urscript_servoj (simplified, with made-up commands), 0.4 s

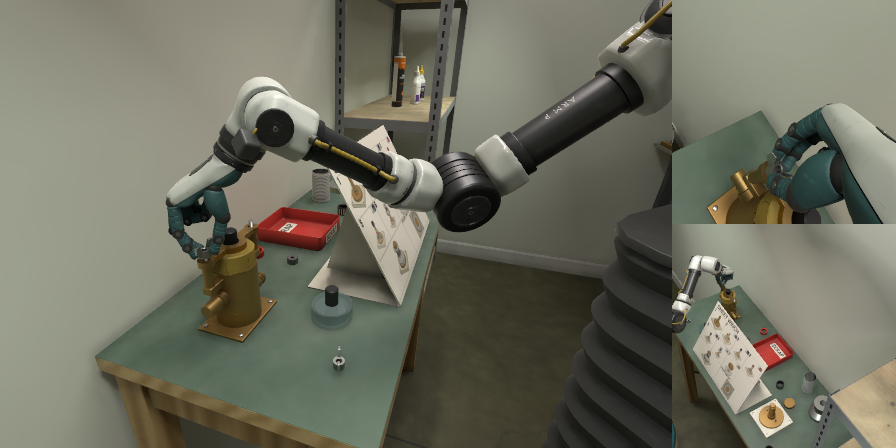R joints 37 25 81 15 -82 10, 590 -431 174, 0 0 -100, 96 -28 0, 9, tips 15 33 124, 24 58 126, 7 56 126, -10 40 63, -21 39 57. Torso joints 457. Base. Camera 608 93 434, -37 -83 -41, -91 40 1
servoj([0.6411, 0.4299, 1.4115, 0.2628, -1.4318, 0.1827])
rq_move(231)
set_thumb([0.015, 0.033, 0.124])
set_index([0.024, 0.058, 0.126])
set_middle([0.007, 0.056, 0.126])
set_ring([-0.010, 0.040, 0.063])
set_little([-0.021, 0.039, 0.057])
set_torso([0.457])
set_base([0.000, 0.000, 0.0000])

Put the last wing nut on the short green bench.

servoj([0.6524, 0.4746, 1.4241, 0.3973, -1.4409, 0.0399])
rq_move(255)
set_thumb([0.017, 0.046, 0.120])
set_index([0.023, 0.051, 0.123])
set_middle([0.006, 0.048, 0.123])
set_ring([-0.010, 0.040, 0.058])
set_little([-0.021, 0.039, 0.054])
set_base([0.000, 0.000, 0.0002])
